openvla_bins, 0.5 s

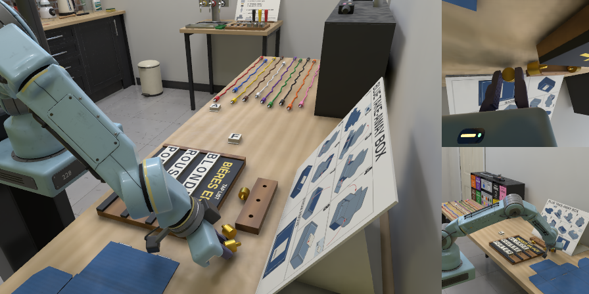R 0 178 593, 59 60 54, -30 -47 83, 22. Base. Camera 473, -4 -87 -49

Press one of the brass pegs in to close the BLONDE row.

122 113 121 124 157 188 1 128 128 128
